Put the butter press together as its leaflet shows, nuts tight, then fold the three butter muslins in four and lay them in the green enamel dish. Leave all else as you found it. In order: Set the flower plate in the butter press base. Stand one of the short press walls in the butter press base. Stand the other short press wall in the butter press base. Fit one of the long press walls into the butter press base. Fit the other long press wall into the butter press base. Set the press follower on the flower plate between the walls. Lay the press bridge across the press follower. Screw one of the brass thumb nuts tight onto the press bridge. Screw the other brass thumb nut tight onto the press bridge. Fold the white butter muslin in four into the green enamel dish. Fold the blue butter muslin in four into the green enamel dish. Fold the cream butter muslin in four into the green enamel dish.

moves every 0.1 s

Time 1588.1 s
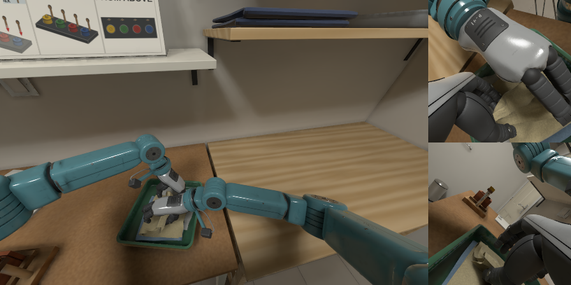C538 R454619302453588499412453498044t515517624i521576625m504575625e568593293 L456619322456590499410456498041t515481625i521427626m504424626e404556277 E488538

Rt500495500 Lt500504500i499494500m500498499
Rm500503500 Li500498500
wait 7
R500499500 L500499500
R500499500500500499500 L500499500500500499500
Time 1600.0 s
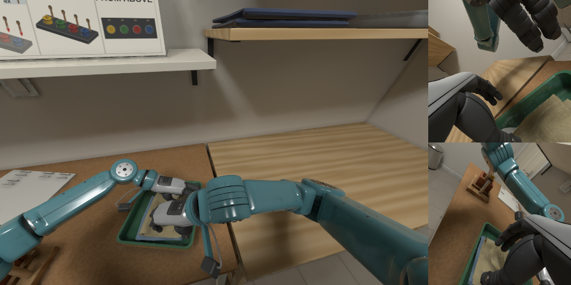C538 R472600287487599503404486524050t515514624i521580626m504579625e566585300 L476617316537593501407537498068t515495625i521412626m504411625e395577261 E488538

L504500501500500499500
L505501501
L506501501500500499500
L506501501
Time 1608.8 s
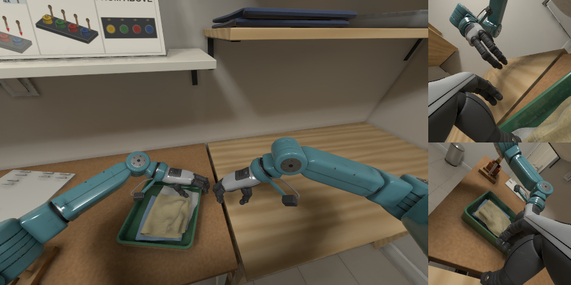C538 R513603310495600501401495512050t515514624i521580626m504579625e607570289 L482616325539592501408539498068t515495625i521412626m504411625e403577268 E488538

L495496497500500501500
L494496496
L493496495500500501500
L492497494500500502500
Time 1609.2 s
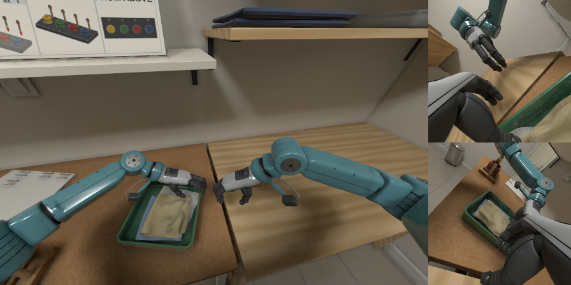C538 R513603310495600501401495512050t515514624i521580626m504579625e607570289 L479615323538593502407538498068t515495625i521412626m504411625e400576267 E488538

L491498494
L490498494499500501500
L490498493499500501500
L491499493500500502500
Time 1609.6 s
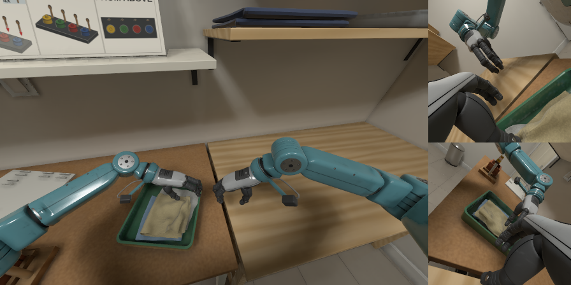C538 R513603310495600501401495512050t515514624i521580626m504579625e607570289 L475614320536593501407536498068t515495625i521412626m504411625e397575264 E488538

L491500494
L491500495500500502500
L492500494
L492501494500500501500
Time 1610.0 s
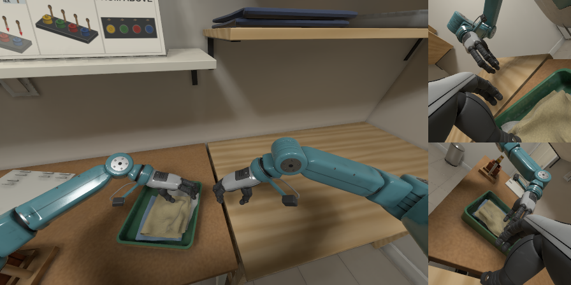C538 R513603310495600501401495512050t515514624i521580626m504579625e607570289 L471614318533594501406534498068t515495625i521412626m504411625e393574262 E488538

L491502494500500502500
L491502494
L491503494500500502500
L492503493
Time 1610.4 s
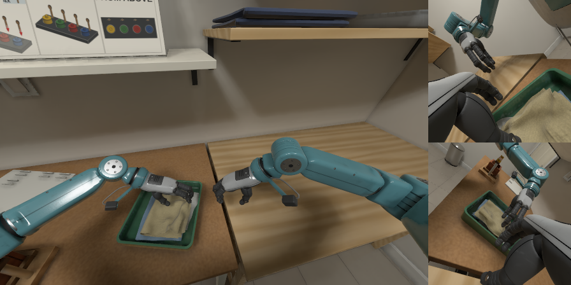C538 R513603310495600501401495512050t515514624i521580626m504579625e607570289 L468615315531595502405531498068t515495625i521412626m504411625e390573259 E488538

L492504494499500501500
L492504494499500502500e494496496
L493504495e495495496
L493504496500500501500
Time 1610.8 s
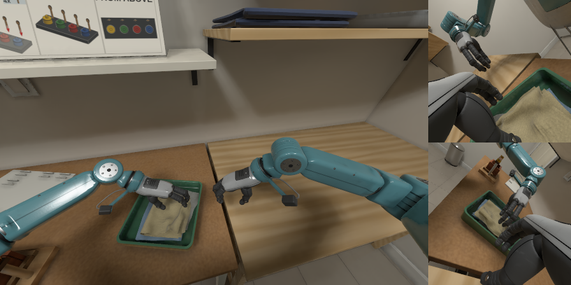C538 R513603310495600501401495512050t515514624i521580626m504579625e607570289 L464617313529596501404529498068t515495625i521412626m504411625e388573257 E488538

L494505496500500501500
L495507496
L496509497
L496510498
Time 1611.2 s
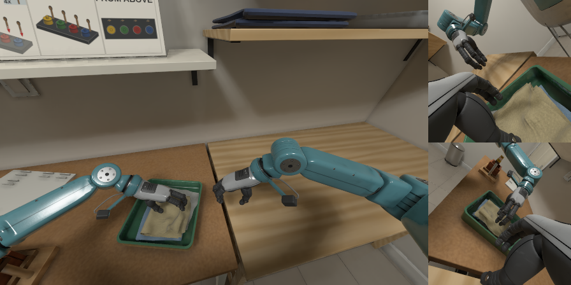C538 R513604310495600501401495512050t515514624i521580626m504579625e607570289 L462620312528596501404528498068t515495625i521412626m504411625e387573255 E488538

L496507498
L495504499
L495502500
L494501500
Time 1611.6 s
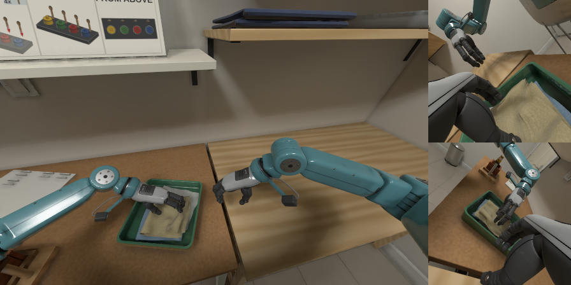C538 R513604310495600501401495512050t515514624i521580626m504579625e607570289 L460622311528596501404528497068t515495625i521412626m504411625e387574254 E488538

L494500500
L495500500
L496500501
L496500501
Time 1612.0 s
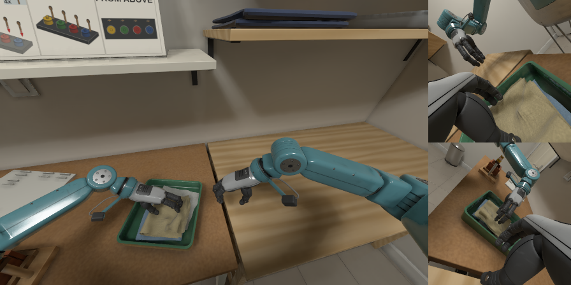C538 R513604310495600501401495512050t515514624i521580626m504579625e607570289 L458622311528596501404528498068t515495625i521412626m504411625e386574253 E488538

hold
hold
hold
L500501500500500501500
L499502500
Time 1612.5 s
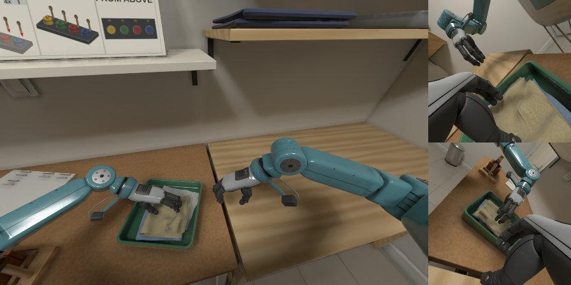C538 R513604310495600501401495512050t515514624i521580626m504579625e607570289 L457622311528596501404528498068t515495625i521412626m504411625e386574253 E488538

L499502500
L498502500
L498501501
L497500501
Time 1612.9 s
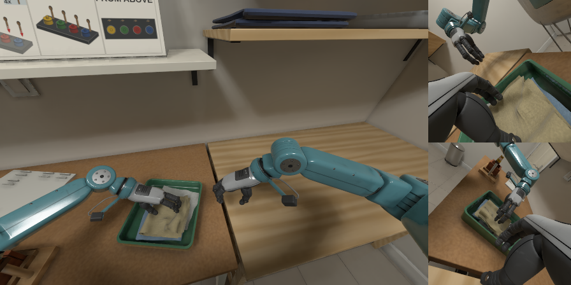C538 R513604310495600501401495512050t515514624i521580626m504579625e607570289 L457623312528596501404528498068t515495625i521412626m504411625e386574253 E488538

L497500500
L496500500
L496500500
L497500500
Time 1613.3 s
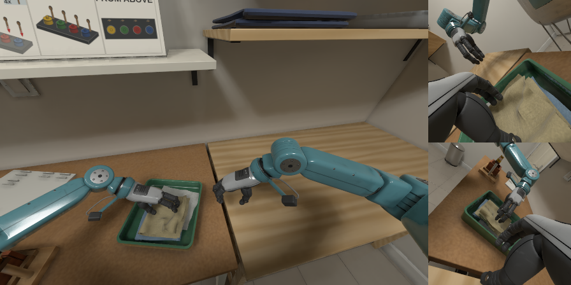C538 R513604310495600501401495512050t515514624i521580626m504579625e607570289 L455623312528596501404528498068t515495625i521412626m504411625e385574253 E488538

L497500500
hold
L499500500
hold
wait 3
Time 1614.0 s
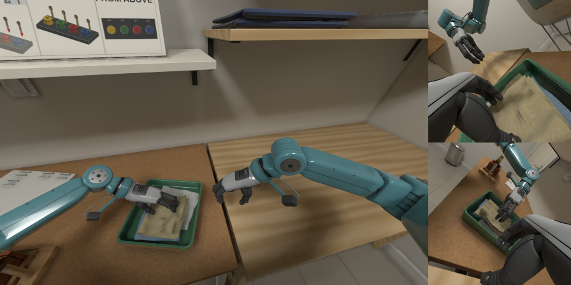C538 R513604310495600501401495512050t515514624i521580626m504579625e607570289 L454623312527596501404528498068t515495625i521412626m504411625e385574252 E488538

L502500500500500502500t500507500i500494500m500494500
L504500500500500504500t500512500i500488500m500488500
L505501500500500506500t501518498i500487500m500484500
L505502500500500506500t501512498i500491499
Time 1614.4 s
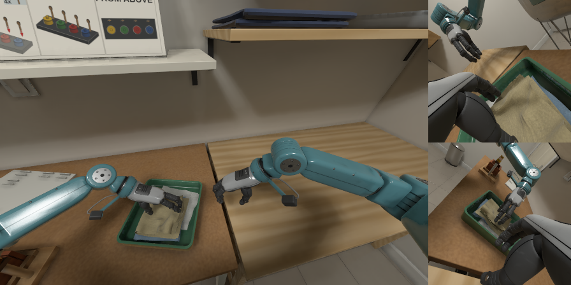C538 R513604310495600501401495512050t515514624i521580626m504579625e607570289 L456623312521598501402521498096t515509624i521398625m504397626e386573254 E488538

L505502500500500506500i500494498
L505502500500500507500i500497499
L505502501500500507500
L505502501500500507500i500499500
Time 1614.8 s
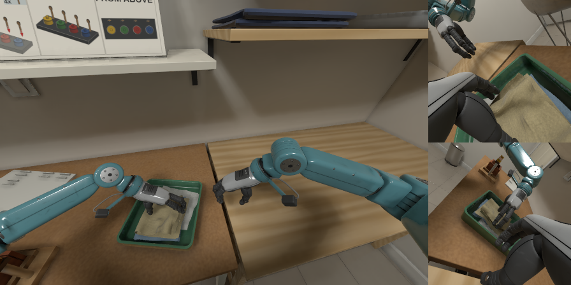C538 R513604310495600501401495512050t515514624i521580626m504579625e607570289 L457624312511599501401511498096t516513623i521394624m504394626e387571257 E488538

L505502500500500506500
L505503499500500506500e503494508
L504503500500500505500
L504502500500500504500
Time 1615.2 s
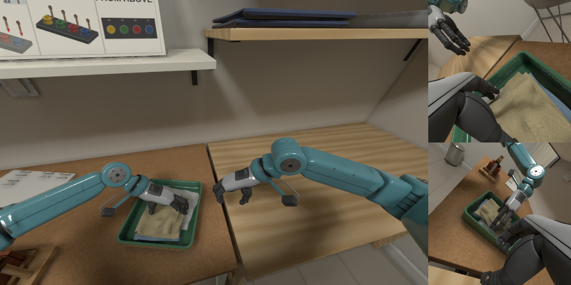C538 R513603310495600501401495512050t515514624i521580626m504579625e607570289 L459625312503600501400503497096t516513623i521394624m504394626e388569260 E488538

hold
hold
hold
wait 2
L500498500t499494501i500505501m500505499
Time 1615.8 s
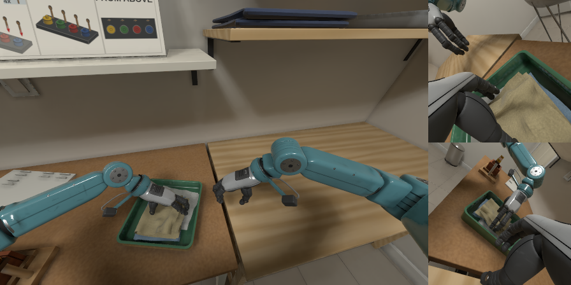C538 R513603310495600501401495512050t515514624i521580626m504579625e607570289 L459625312502600501400502497096t516512623i521394624m504394626e389569260 E488538

L500495500500500499500t499489501i500511501m500511499
L500491500500500498500t500488501i500512501m500512500
L500489500500500497500t500487500i500512500m500513500
L499488500499500497500t500494501i500503501m500503501
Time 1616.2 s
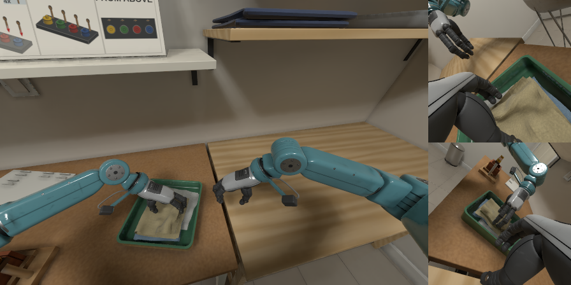C538 R513603310495600501401495512050t515514624i521580626m504579625e607570289 L459621312505600501400505497073t515497624i521409626m504409625e388568260 E488538

L499489501499500497500t500482500i500511500m500507500
L499490501500500497500t500496500i500503500m500504500
L498492502500500497500i500501499m500505500
L495493505t500499500i500500499
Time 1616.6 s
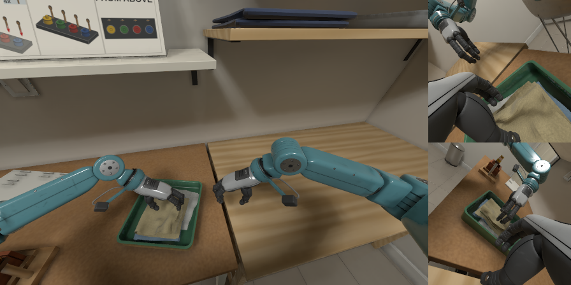C538 R513603310495600501401495512050t515514624i521580626m504579625e607570289 L459617312510600500400510497062t515491625i521413625m504414625e387567259 E488538

L492494509500500499500t500502500i500501500
L491494511500500499500
L490496513500500498500
L492497513
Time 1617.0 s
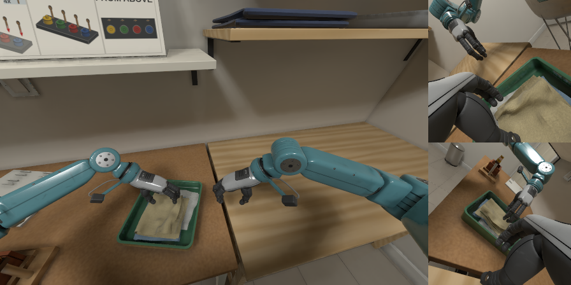C538 R513603310495600501401495512050t515514624i521580626m504579625e607570289 L455615317512599500401512497062t515492625i521414626m504414625e387567260 E488538

L494499511500500498500
L497502511500500497500
L499505510500500496500
L502507509501500496500
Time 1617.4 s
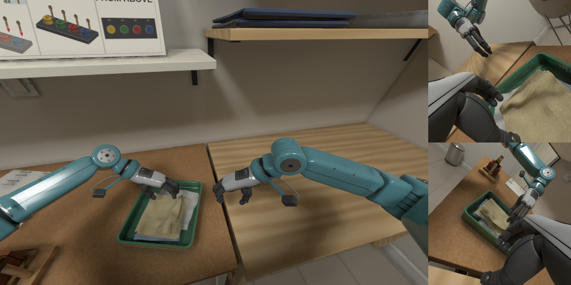C538 R513603310495600501401495512050t515514624i521580626m504579625e607570289 L454616322517599500401517498062t515492625i521414626m504414625e390568262 E488538

L503508507501500496500
L503507506500500497500
L503505504500500498500
hold
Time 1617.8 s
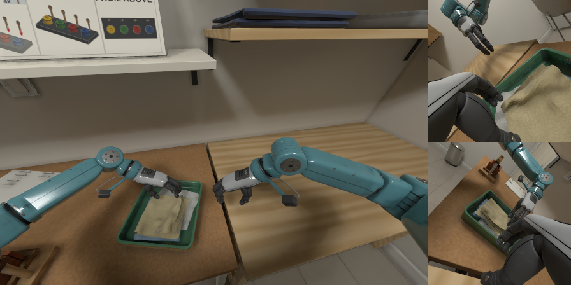C538 R513603310495600501401495512050t515514624i521580626m504579625e607570289 L455619324521598500402521498062t515492625i521414626m504414625e392571263 E488538

L500501501
hold
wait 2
L501500499
L501501499500500501500
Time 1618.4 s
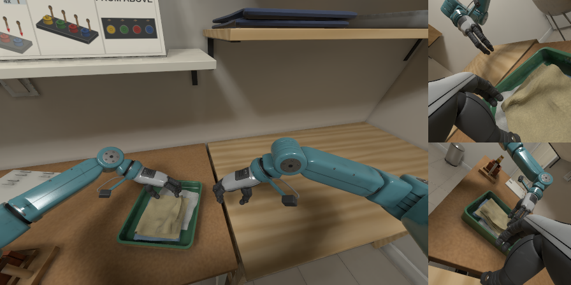C538 R513603310495600501401495512050t515514624i521580626m504579625e607570289 L456619324520598500402520498062t515492625i521414626m504414625e392571263 E488538

L502503499500500502500
L503504499500500503500
L503505499500500504500
L503505499500500504500e500495503
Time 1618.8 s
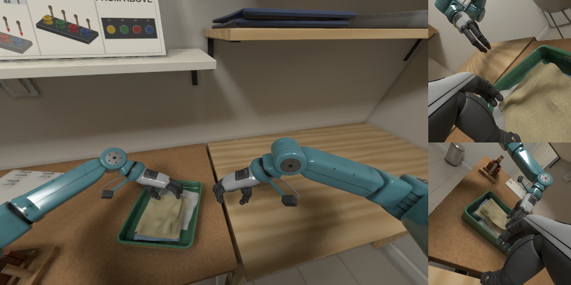C538 R513603310495600501401495512050t515514624i521580626m504579625e607570289 L456620324516599500401516498062t515492625i521414626m504414625e393571263 E488538

L503504499500500504500
L502504500500500504500
L502505499500500504500
L502505499500500504500
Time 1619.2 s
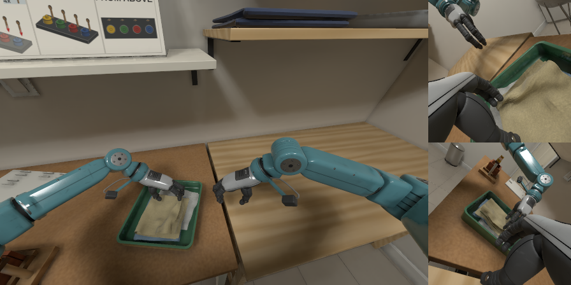C538 R513603310495600501401495512050t515514624i521580626m504579625e607570289 L457622323510599500401510498062t515492625i521414626m504414625e393569265 E488538

L502505500500500504500
L502504500500500504500
L502504500500500503500
L502503499500500502500
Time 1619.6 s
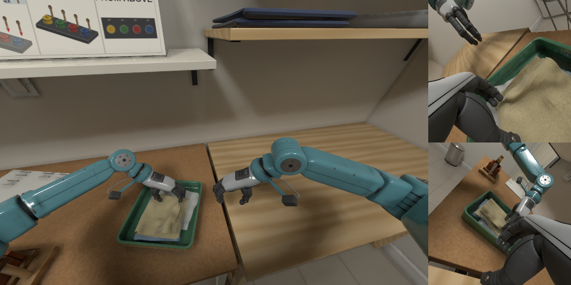C538 R513603310495600501401495512050t515514624i521580626m504579625e607570289 L458624323505600500400505498062t515492625i521414626m504414625e394569266 E488538

hold
hold
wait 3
L500501500
hold
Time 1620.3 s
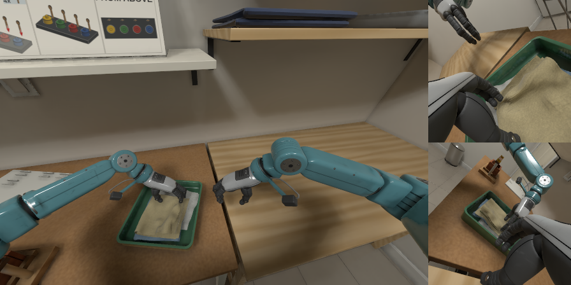C538 R513603310495600501401495512050t515514624i521580626m504579625e607570289 L458625323504600500400504498062t515492625i521414626m504414625e395569266 E488538

hold
hold
hold
hold
L500501500
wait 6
L500501500
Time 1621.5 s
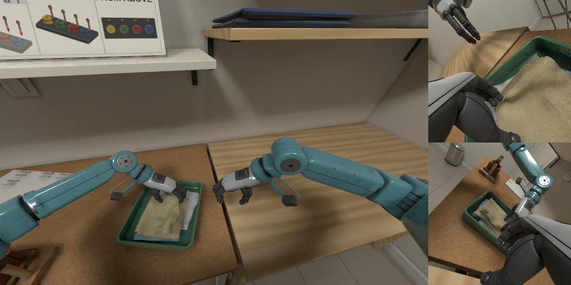C538 R513603310495600501401495512050t515514624i521580626m504579625e607570289 L458625323504600500400504498062t515492625i521414626m504414625e395569266 E488538

hold
hold
L500501500
hold
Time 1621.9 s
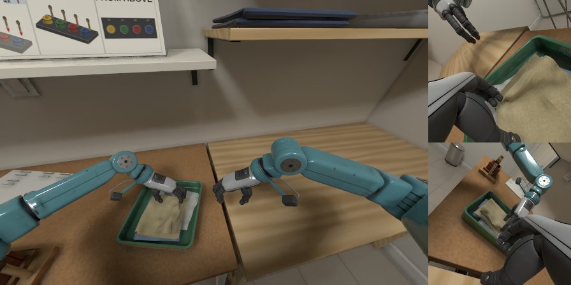C538 R513603310495600501401495512050t515514624i521580626m504579625e607570289 L458626323504600500400504498062t515492625i521414626m504414625e395569266 E488538

L500501500
hold
L500501500
hold
L500501500
L500501500
hold
L500501500
L500502500
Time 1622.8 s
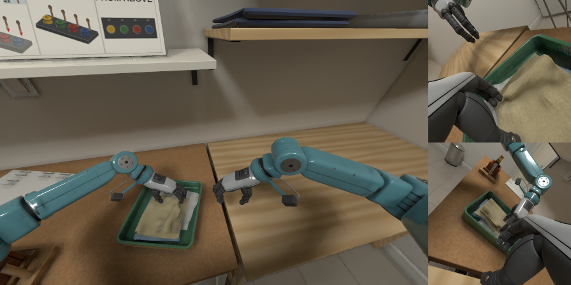C538 R513603310495600501401495512050t515514624i521580626m504579625e607570289 L458626323504600500400504498063t515492625i521414626m504414625e395569266 E488538

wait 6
Li500500499
hold
Lt501500499
hold
Li500496501m500486500
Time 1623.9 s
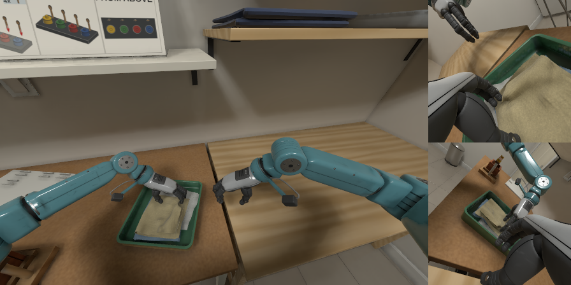C538 R513603310495600501401495512050t515514624i521580626m504579625e607570289 L458626323504600500400504498063t515492624i521414625m504414625e395569266 E488538

hold
Li500496500
Li500495500
hold
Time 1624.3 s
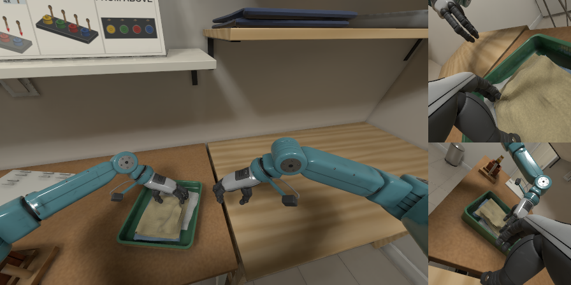C538 R513603310495600501401495512050t515514624i521580626m504579625e607570289 L458626323504600500400504498073t515492624i521408625m504401625e395569266 E488538

hold
Li500496500
hold
Li500496500
Li500496500
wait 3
L500498500
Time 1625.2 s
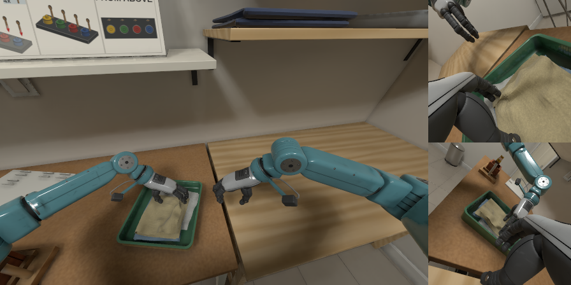C538 R513603310495600501401495512050t515514624i521580626m504579625e607570289 L458626323504600500400504498077t515492623i521400626m504401625e395569266 E488538

L499496500
L499493500500500499500
L500491500
L500489500500500498500
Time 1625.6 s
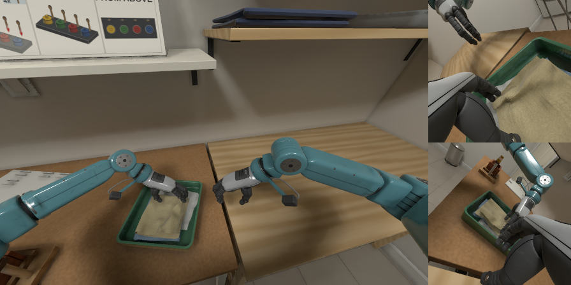C538 R513603310495600501401495512050t515514624i521580626m504579625e607570289 L458624323505600500400505498077t516492624i521400626m504401625e394568266 E488538

L500489500
L500493500
hold
hold
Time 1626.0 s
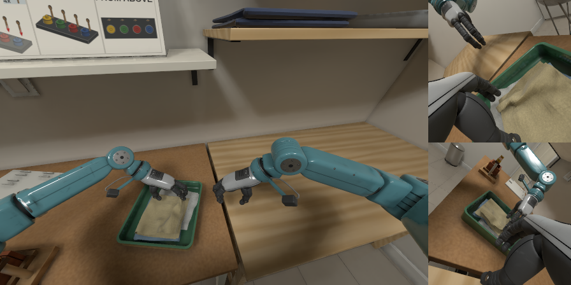C538 R513603310495600501401495512050t515514624i521580626m504579625e607570289 L458621323506600500400506498077t516492624i521400626m504401625e394568266 E488538

L500500500500500499500
L501499501500500498500
L502499501500500498500
L502499501500500497500
